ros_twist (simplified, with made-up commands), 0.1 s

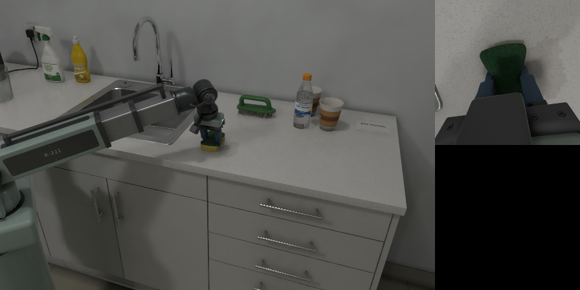R 764 -27 931, 20 19 -96, 71 -71 1, 41. Camera 266 -1102 1617, 37 77 -51, 90 -43 0

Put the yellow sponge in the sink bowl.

twist: {linear: {x: -0.015, y: 0.011, z: 0.000}, angular: {x: 0.00, y: 0.00, z: 0.00}}
gripper: {position: 0.038}
